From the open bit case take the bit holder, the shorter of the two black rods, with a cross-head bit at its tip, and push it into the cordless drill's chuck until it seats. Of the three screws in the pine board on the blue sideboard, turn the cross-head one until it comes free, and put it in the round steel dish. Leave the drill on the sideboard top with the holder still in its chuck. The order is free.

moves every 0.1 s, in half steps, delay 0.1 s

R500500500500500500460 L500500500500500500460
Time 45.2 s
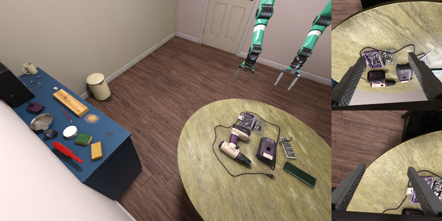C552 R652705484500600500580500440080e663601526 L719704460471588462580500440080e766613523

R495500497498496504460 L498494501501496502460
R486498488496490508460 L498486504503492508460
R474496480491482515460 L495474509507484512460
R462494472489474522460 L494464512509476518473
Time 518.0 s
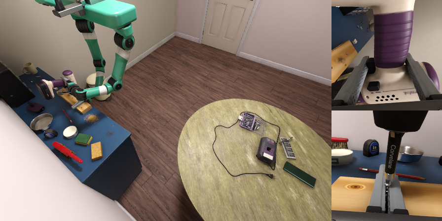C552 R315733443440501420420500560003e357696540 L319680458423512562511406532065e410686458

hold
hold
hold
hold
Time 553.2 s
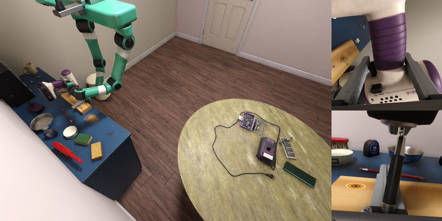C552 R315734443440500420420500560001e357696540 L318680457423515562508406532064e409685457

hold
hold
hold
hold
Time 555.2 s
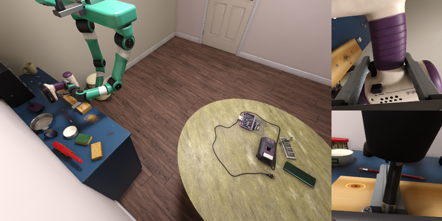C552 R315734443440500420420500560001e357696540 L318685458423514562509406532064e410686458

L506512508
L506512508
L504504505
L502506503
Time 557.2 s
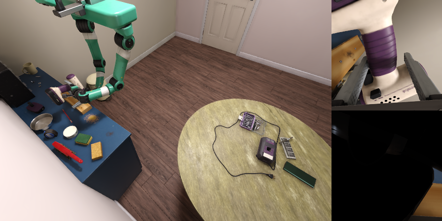C552 R316733443440498420420500560001e357696539 L320690459423515562508406533064e412687460

L500506497
L500504497500500500490
L500506497
L500504497500500500490
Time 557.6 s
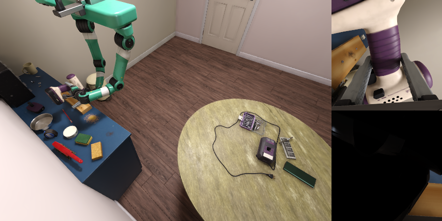C552 R316733443440499420420500560001e357696539 L320691459423515562509406533051e412687460

L500504497500500500490
L500504500500500500490
hold
hold
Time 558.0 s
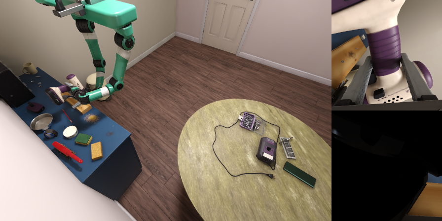C552 R316733443440499420420500560001e357696539 L320692459423515562508406533051e411687460

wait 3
L502500499
hold
L502498499
L500496500
L499494498
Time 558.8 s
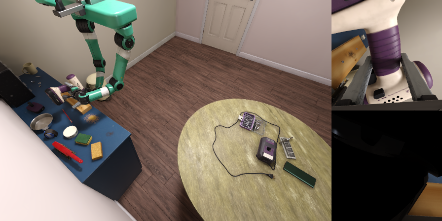C552 R316734443440499420420500560001e357696539 L319692459423515562508406532051e411687460

L499490498
L499486496
L498482494
L497472492
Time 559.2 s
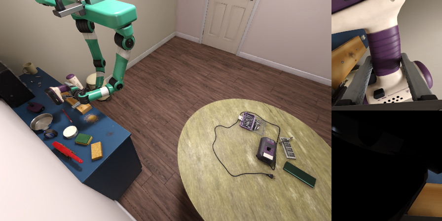C552 R315733443440499420420500560001e357696539 L319691458423515562508406533051e411687460

L494460489
L492444483
L493430478
L493426475
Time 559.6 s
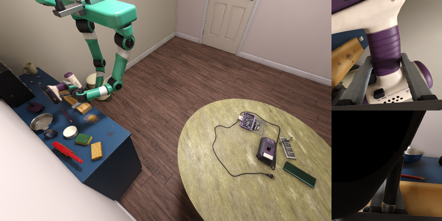C552 R315733443440500420420500560001e357696539 L319685457423515562507406533051e410686458

L494428474
L497444480
L499460486
L499476493
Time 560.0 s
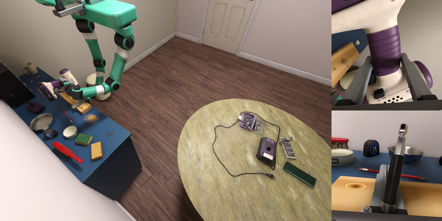C552 R315733443440500420420500560001e357696540 L318675453423515562507406533051e407683454

hold
hold
hold
hold
L510496487507496502500
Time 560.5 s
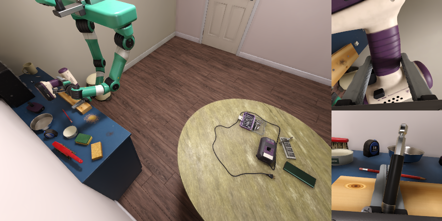C552 R315734443440500420420500560001e357696540 L318674452423515562508406533051e407682453

L523498477516492500500
L537500463524486498500
L546502458529484498500
L548502454532482498500
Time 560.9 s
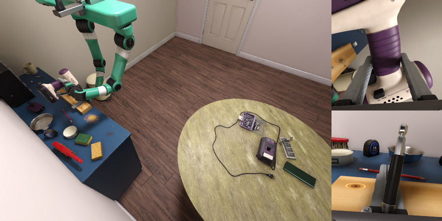C552 R315734443440500420420500560001e357696540 L322674449420510559505403524051e410684454

L549502453532482498500
L549502453532482498500
L549502453532482498500
L549502453533482499500
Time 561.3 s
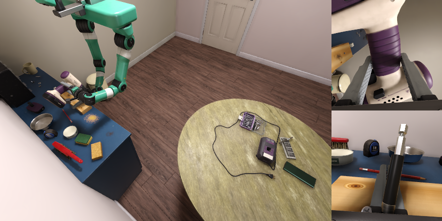C552 R315734443440500420420500560001e357696540 L331675441414502551501400506051e417688456

L550504450534480498500
L550504450534480498500
L551504452534482498500
L549504453532482498500
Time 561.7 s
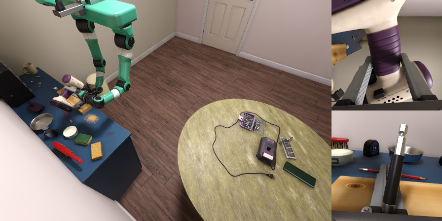C552 R315734443440500420420500560001e357696540 L339677433409495540500401487051e424690459

L549506453533482497500
L546508455533482497500
L543512458534484498500
L538516462534486498500
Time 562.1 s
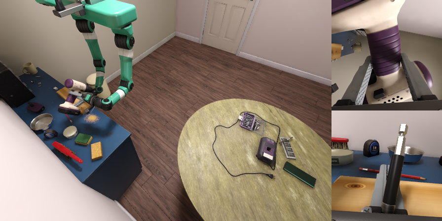C552 R315734443440500420420500560001e357696540 L348679426405491529500405468051e429692462

L534520465536488497500
L533522468537488496500
L530522471537488496500
L532524469536488497500
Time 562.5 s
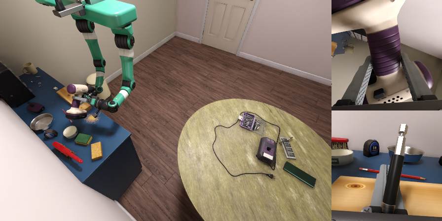C552 R315734443440500420420500560001e357696540 L354683420403488519500414449051e432693464

L530524471536488497500
L530524471536488497500
L530524471537488496500
L532526469536488497500
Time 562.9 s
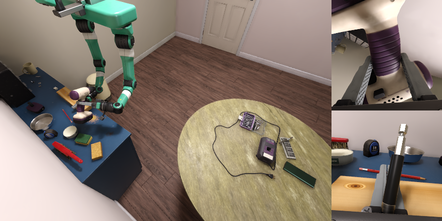C552 R315734443440500420420500560001e357696540 L360688415401488510502426432051e434694467

L532526469536488497500
L532526469536488497500
L530526471537490496500
L532526469536490497500
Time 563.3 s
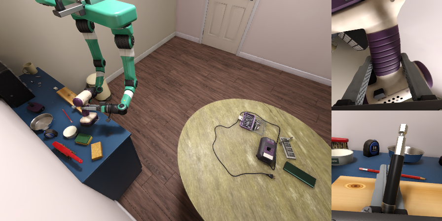C552 R315734443440500420420500560001e357696540 L365693411401490501505442419051e435695468

L533526471536488497500
L533526471536488497500
L532528472536488497500
L525532477530492499500
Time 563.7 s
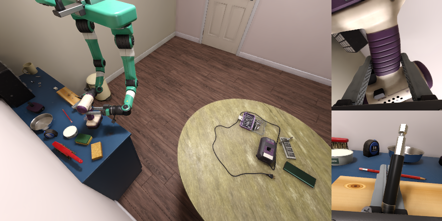C552 R315734443440500420420500560001e357696540 L371699406401493492510460409051e437695469

L518534481523492500500
L510536487514496499500
L507536489510496500500
L505538493507498499500
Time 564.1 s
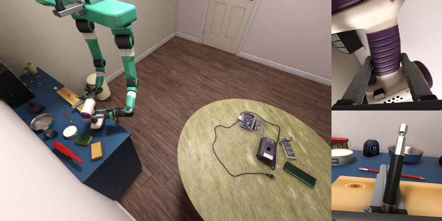C552 R315734443440500420420500560001e357696540 L374705403401496488513471405051e437695469

L502536496
L500524497
L499510498
hold
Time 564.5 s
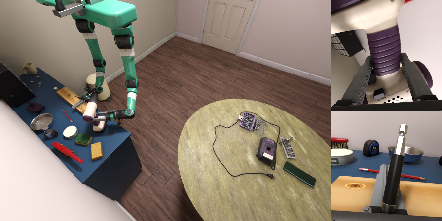C552 R315734443440500420420500560001e357696540 L375712403401496487514473405051e438694467

hold
hold
hold
L499498498502500503500
L499500498
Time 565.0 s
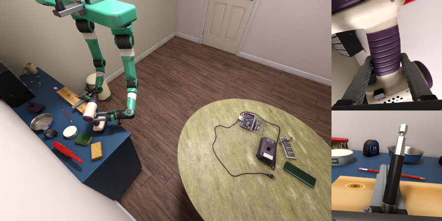C552 R315734443440500420420500560001e357696540 L375712403401497487514473405051e438694467

L499502498
L500502497
L500504497
L500504497
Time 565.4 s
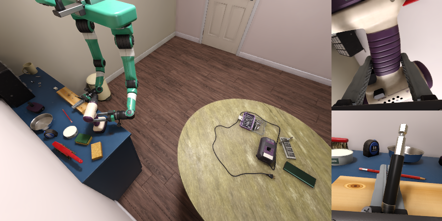C552 R315734443440500420420500560001e357696540 L375713403401496487514473405051e438694466

L499504498
L499508498
L497510500
L497496500500500500500
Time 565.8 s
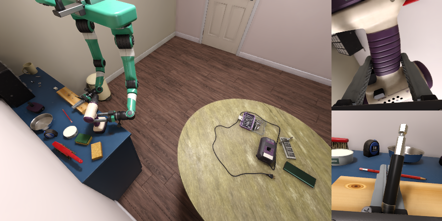C552 R315734443440500420420500560001e357696539 L375713403401494487514475404051e438694466

hold
hold
hold
hold
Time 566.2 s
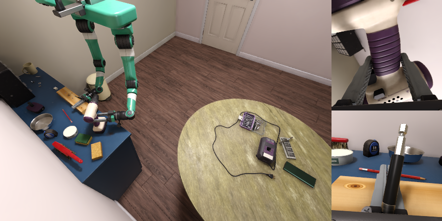C552 R315734443440500420420500560001e357696539 L375713403401495487514474404051e438694466

hold
hold
L500484497502496499500
L503472495502492499500
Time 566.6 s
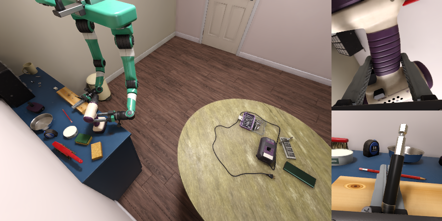C552 R315733443440500420420500560001e357696540 L375713403401495487514474404051e438694466

L510470487502480499500
L518478481500472503500
L523490477500464503500
L525492477501462504500
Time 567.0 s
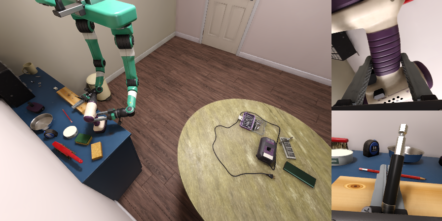C552 R315733443440500420420500560001e357696540 L376710401403497475525473407051e438695472

L525492477502460503500
L525492477501460502500
L525494477501460502500
L527494476501460502500
